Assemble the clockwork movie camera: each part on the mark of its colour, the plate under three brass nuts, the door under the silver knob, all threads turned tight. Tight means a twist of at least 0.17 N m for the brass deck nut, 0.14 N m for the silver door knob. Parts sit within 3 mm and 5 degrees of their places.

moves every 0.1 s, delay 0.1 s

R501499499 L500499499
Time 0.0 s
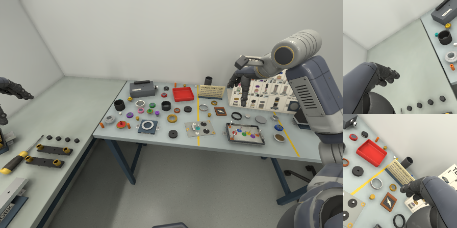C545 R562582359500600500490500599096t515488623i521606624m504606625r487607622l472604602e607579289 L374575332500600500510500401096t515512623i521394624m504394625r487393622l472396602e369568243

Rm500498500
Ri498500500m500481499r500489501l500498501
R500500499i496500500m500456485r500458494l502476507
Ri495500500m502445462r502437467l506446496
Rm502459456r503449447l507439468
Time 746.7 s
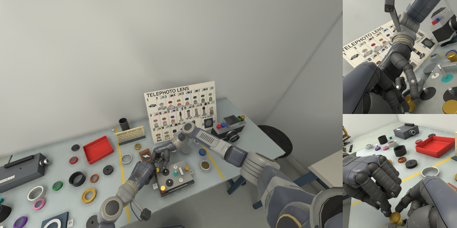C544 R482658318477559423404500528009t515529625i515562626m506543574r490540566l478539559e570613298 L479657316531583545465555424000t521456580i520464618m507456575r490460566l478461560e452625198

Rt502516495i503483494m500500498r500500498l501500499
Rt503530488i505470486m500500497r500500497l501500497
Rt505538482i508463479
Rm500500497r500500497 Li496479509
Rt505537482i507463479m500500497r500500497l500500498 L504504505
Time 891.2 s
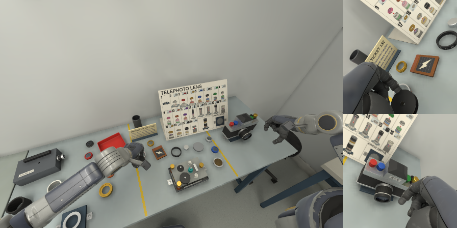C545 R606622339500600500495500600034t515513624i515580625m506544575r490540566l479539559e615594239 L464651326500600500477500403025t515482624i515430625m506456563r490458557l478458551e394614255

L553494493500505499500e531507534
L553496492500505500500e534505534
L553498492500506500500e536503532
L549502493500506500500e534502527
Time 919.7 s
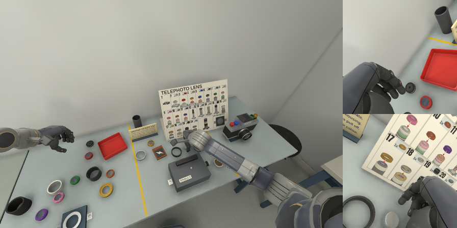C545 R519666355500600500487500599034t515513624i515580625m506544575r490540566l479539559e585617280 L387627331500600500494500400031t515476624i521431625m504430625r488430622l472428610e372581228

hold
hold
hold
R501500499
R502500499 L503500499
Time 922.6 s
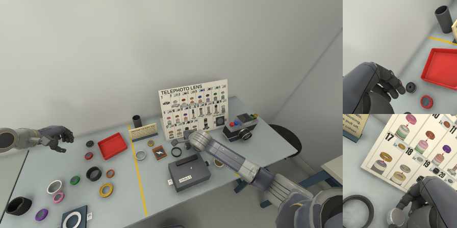C545 R519665355500600500485500599013t515528624i515566625m507544570r490540562l479540556e586618279 L387627331500600500494500400031t515476624i521431625m504430625r488430622l472428610e372581227

R502462480500483500500m500500497r500500497l500500498e522482501
R502467475500480500500 L502499499
R502474473500477500500m500500497r500501497l500501498
R502481472500476500500
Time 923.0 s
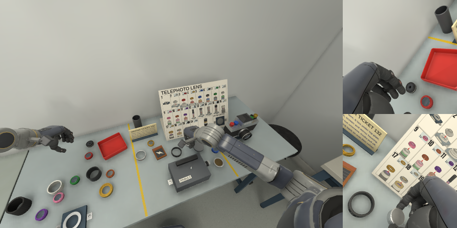C545 R520648344500600501456499590013t515528624i515567625m507544566r490540558l479540553e597609278 L387627331500600500494500400031t515476624i521431625m504430625r488430622l472428610e372581228

R502485471499476500500m500500497l500501498
R501489471499476500500
R501492471500475500500m500501498r499501499l500501499e519479493
R502496471500475500500
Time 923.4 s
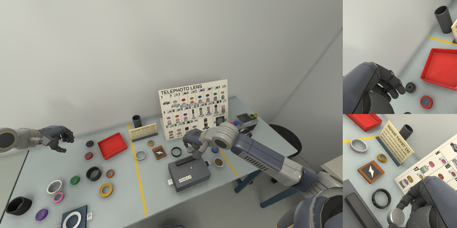C545 R520643332501600501426500567013t515528624i515567625m507544563r490541556l478541551e606601274 L387627331500600500494500400031t515476624i521431625m504430625r488430622l472428610e372581228

R503499471499476500500
R502502473499477500500t501512497r500502499
R501506477500480501500
R501510483500485501500
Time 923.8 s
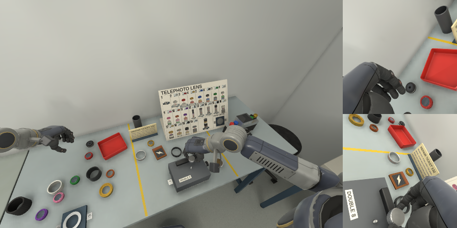C545 R520644320500600501408500539013t515528624i515566625m507545563r490543556l478542551e611595271 L387627331500600500494500400031t515476624i521431625m504430625r488430622l472428610e372581228

R501512489499491500500
R501509494499496500500
R501503497500498500500
hold
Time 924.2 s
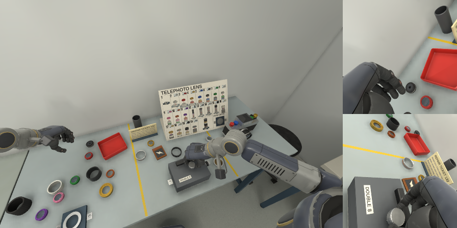C545 R521648318500600500405500530013t515528624i515566625m507545563r490543555l478542551e611596269 L387628331500600500494500400031t515476624i521431625m504430625r488430622l472428610e372581228

R500499499
hold
R500502499
R500505499
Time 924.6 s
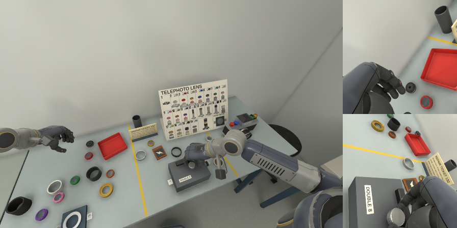C545 R520648317500600500405500530013t515528624i515566625m507545563r490543555l478542551e611596270 L387627331500600500494500400031t515476624i521431625m504430625r488430622l472428610e372581228

R500505499
R501505499
R501505499
R501504499
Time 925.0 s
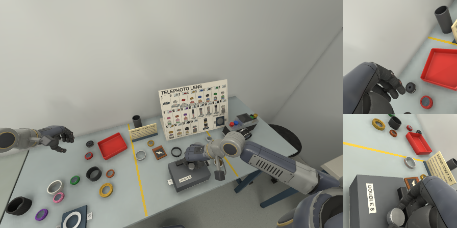C545 R520651317500600500405500530013t515528624i515566625m507545563r490543555l478542551e610597269 L387627331500600500494500400031t515476624i521431625m504430625r488430622l472428610e372581228

R501502499
R500501499
R500501499
R501502499
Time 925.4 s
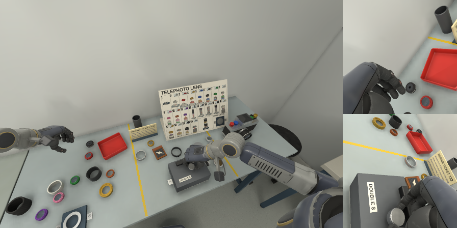C545 R520652317500600500405500530013t515528624i515566625m507545563r490543555l478542551e610597269 L387627331500600500494500400031t515476624i521431625m504430625r488430622l472428610e372581228

hold
R500500499
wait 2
Rt501507498i501494498m500500501r500500501l500500501
Rt500496500i500504500m500500502r500499502l500499502
Rt498495500i502505500m500500503r500499502
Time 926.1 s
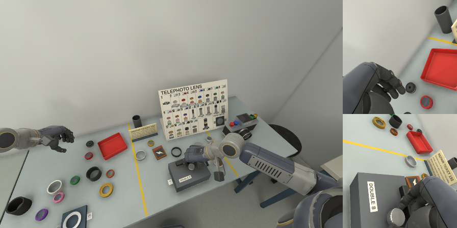C545 R520652318500600500405500530015t515526624i515567625m507545563r490543556l478542552e610598269 L387627331500600500494500400031t515476624i521431625m504430625r488430622l472428610e372581228

Rt492498500i507503500r500499502l501499502
Rt487502500i513498500m500500502r500500502
Rt485507500i515493500m500500502l501500502
Rt489509500i510492500r500500501
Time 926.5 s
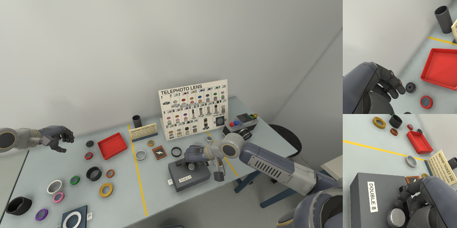C545 R520652317500600500405500530015t502526624i528568625m507545566r490542559l479541554e610598269 L387627331500600500494500400031t515476624i521431625m504430625r488430622l472428610e372581228

Rt498510500i502491499m500500502r500500501
Rt507513499i495488497
Rt511514498i492486496r500500501l500500501
Rt513509499i494490497
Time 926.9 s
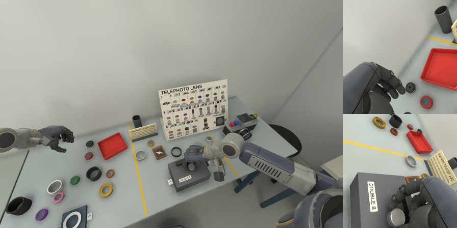C545 R520652317500600500405500530003t499534624i530560624m507545568r490542560l479541555e610598269 L387627331500600500494500400031t515476624i521431625m504430625r488430622l472428610e372581228

Ri494491497
Rt513508499i494491497
Rt513509498i493491496m500500501
Rt513511497i493490496
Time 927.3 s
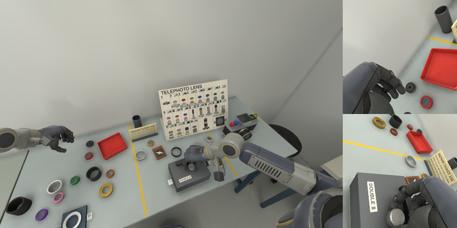C545 R520652318500600500405500530008t503530625i526562625m507545568r490542561l478541555e610598269 L387628331500600500494500400031t515476624i521431625m504430625r488430622l472428610e372581228

Rt513512496i493490495
Rt512513496i494489496r500500501
Rt511514496
Ri498487496 L500499499
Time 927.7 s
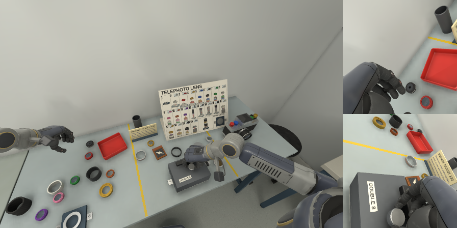C545 R520652317500600500405500530013t511528625i518565625m507545569r490542561l478541556e610598269 L387627331500600500494500400031t515476624i521431625m504430625r488430622l472428610e372581228

Rt503499499i498502500
Rt501496499i498505500
Rt500496499
Rt495498500i504503500
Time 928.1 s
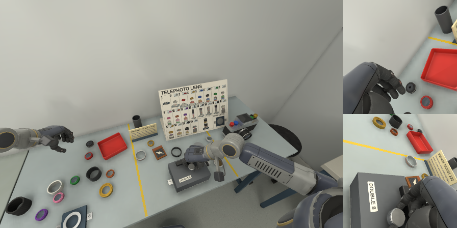C545 R520652317500600500405500530018t514524624i515570625m507545569r490542562l478541556e610598269 L387627331500600500494500400031t515476624i521431625m504430625r488430622l472428610e372581228

Rt489501500i511499500
Rt485506500i515494500
Rt486508500i513492500
Rt495509500i506491499
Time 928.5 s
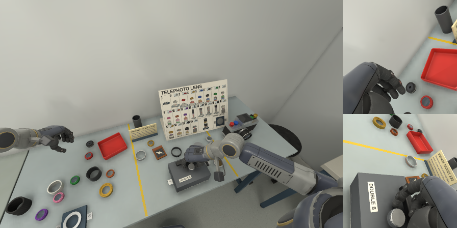C545 R520652317500600500405500530015t501526624i528567625m507545569r490542562l478541556e610598269 L387627331500600500494500400031t515476624i521431625m504430625r488430622l472428610e372581228

R501500499t504512500i497489498
Rt511514499i493487497
Rt512509499i493490497
Rt512508499
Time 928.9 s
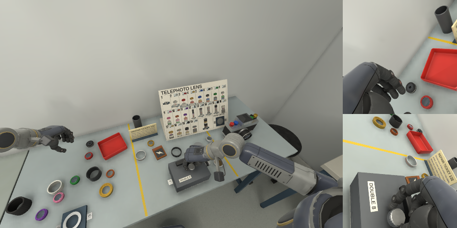C545 R520652318500600500405500530003t500534624i529560625m507545569r490542562l478541556e610598269 L387627331500600500494500400031t515476624i521431625m504430625r488430622l472428610e372581228

Rt513508499
Rt513509498i494491496
Rt513510497i493491495
Rt513511497i492490496
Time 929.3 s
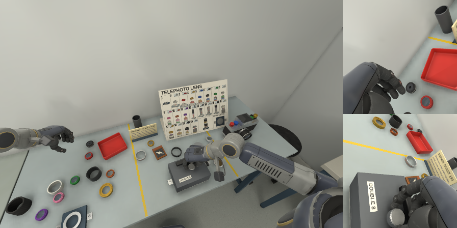C545 R520652317500600500405500530008t504530624i525563625m507545569r490542562l478541556e610598269 L387627331500600500494500400031t515476624i521431625m504430625r488430622l472428610e372581228

Rt513512496i493489496
Rt512513496i495488496
Rt511515496i497487496
Rt504500500i497501500
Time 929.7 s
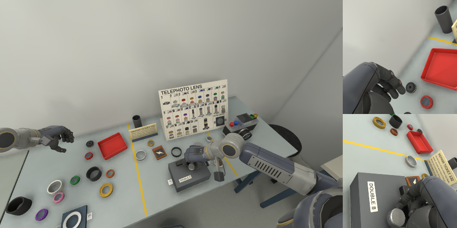C545 R520652318500600500405500530013t513527625i517566625m507545569r490542562l478541556e610598269 L387627331500600500494500400031t515476624i521431625m504430625r488430622l472428610e372581228

Rt502498499i498503500
Rt501496499i499505500
Rt498497499i502503499
Rt491499500i508501500
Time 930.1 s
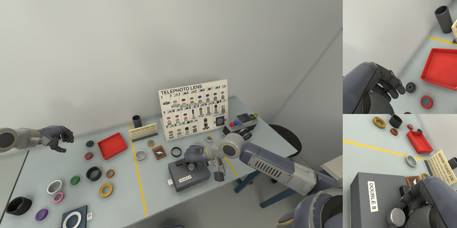C545 R520652317500600500405500530019t514524624i515570625m507545569r490542562l478541556e610598269 L387627331500600500494500400031t515476624i521431625m504430625r488430622l472428610e372581228

Rt486504500i514496500
Rt485508500i515493500
Rt491509500i509492500
Rt500511500i500490499
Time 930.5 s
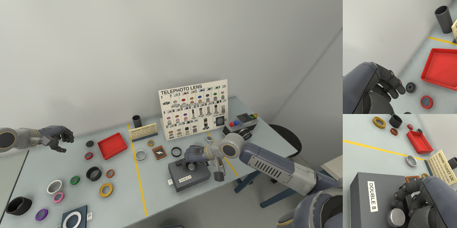C545 R520652317500600500405500530012t499528624i531565625m507545569r490542562l478541556e610598269 L387627331500600500494500400031t515476624i521431625m504430625r488430622l472428610e372581228

Rt509513499i494487497
Rt511513499i492486496
Rt512508500i494490497
Rt513508499i494491496
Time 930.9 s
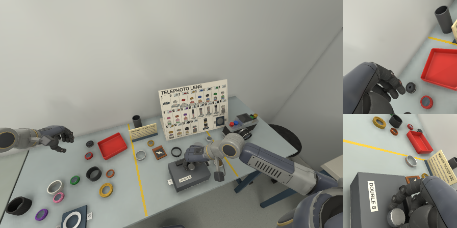C545 R520652317500600500405500530004t500534624i529560625m507545569r490542562l478541556e610598269 L387627331500600500494500400031t515476624i521431625m504430625r488430622l472428610e372581228

Ri494491496
Rt513510497i493490495
Rt513510497i493490496
Rt513512496i493489496
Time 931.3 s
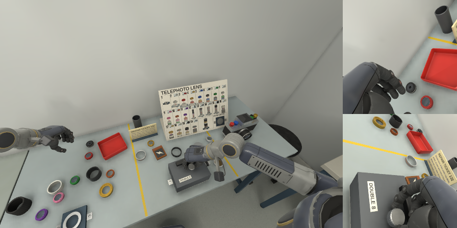C545 R520652317500600500405500530010t506530625i524564625m507545569r490542562l478541556e610598269 L387627331500600500494500400031t515476624i521431625m504430625r488430622l472428610e372581228

Rt512513496i494488496
Rt511514496i495487496
Ri497487496
Rt503499499i498502499
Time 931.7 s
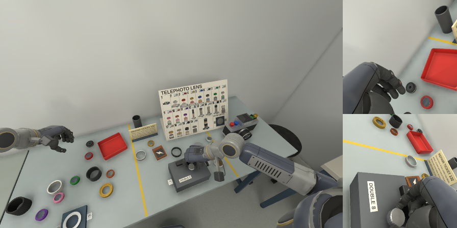C545 R520652317500600500405500530013t514527625i515566625m507545569r490542562l478541556e610598268 L387627331500600500494500400031t515476624i521431625m504430625r488430622l472428610e372581228

Rt500496499i499505500
Rt499496499i501505500
Rt494498500i506502500
Rt488502500i512498500
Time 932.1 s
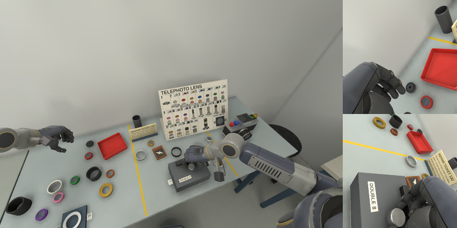C545 R520652317500600500405500530019t513524624i517571625m507545569r490542562l478541556e610598269 L387627331500600501494501400031t515476624i521431625m504430625r488430622l472428610e372581228

Rt484506500i515494500
Rt488509500i511492500
Rt497510500i504491499
Rt506512500i496488498
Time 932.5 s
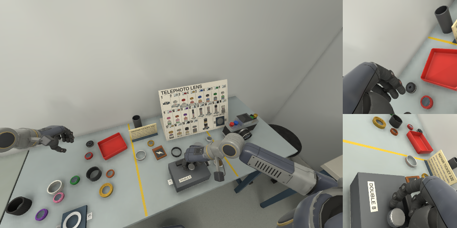C545 R520652317500600500405500530007t498532624i532562625m507545569r490542562l478541556e610598269 L387627331500600500494500400031t515476624i521431625m504430625r488430622l472428610e372581228

Rt511514498i493486496
Rt512509499i493490497
Rt512508499
Rt512508499
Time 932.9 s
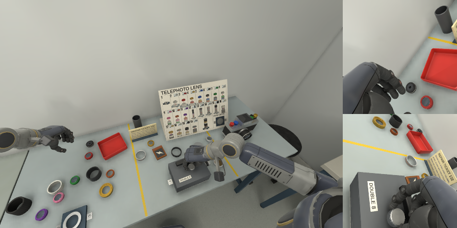C545 R520652318500600500405500530004t500534624i529560625m507545569r490542562l478541556e610598269 L387627331500600500494500400031t515476624i521431625m504430625r488430622l472428610e372581228

Rt513509498i494490496
Rt513510497i493490495
Rt514511496i493490495
Rt513512496i493489495
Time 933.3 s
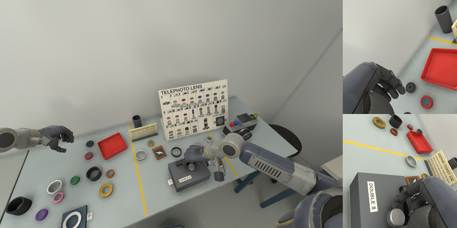C545 R520652317500600500405500530010t506529624i523564625m507545569r490542562l478541556e610598269 L387627331500600500494500400031t515476624i521431625m504430625r488430622l472428610e372581228

Rt512514496i494488496
Rt510515496
Rt504500500i497501500
Rt502497499i499504500
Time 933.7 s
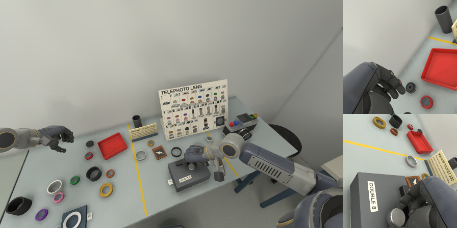C545 R520652317500600500405500530014t514527625i515567625m507545569r490542562l478541556e610598269 L387627331500600500494500400031t515476624i521431625m504430625r488430622l472428610e372581228

Rt501496500i500504500
Rt497497500i504503500
Rt490500500i510500500
Rt484505500i514495500
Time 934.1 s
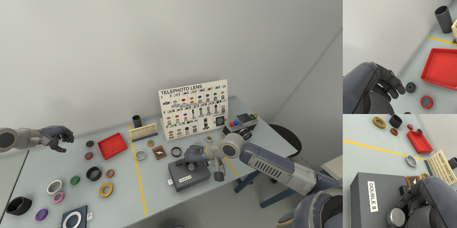C545 R520652317500600500405500530020t513523624i517571625m507545569r490542562l478541556e610598269 L387627331500600500494500400031t515476624i521431625m504430625r488430622l472428610e372581228

Rt485508500i514492500
Rt493509500i507491500
Rt503512499i499490498
Rt510514498i493487496
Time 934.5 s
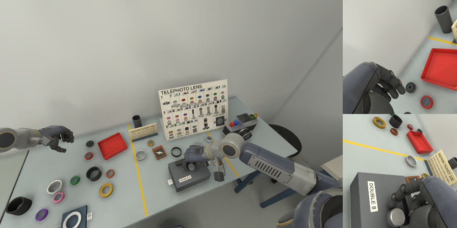C545 R520652317500600500405500530005t498533625i531560625m507545569r490542562l478541556e610598269 L387627331500600500494500400031t515476624i521431625m504430625r488430622l472428610e372581228

Rt511513498i493487496
Rt512508499i494490497
Ri493491497
Rt513508498i493491496
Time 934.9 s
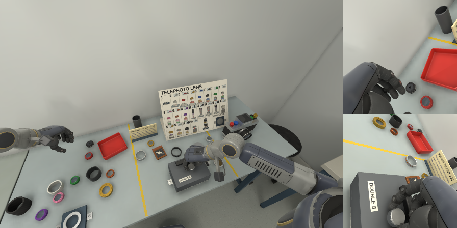C545 R520652318500600500405500530004t501533624i529560625m507545569r490542562l478541556e610598269 L387627331500600500494500400031t515476624i521431625m504430625r488430622l472428610e372581228

Rt513510498i493491496
Rt513511497i493490496
Rt512512496i493489495
Rt512513496i494488496
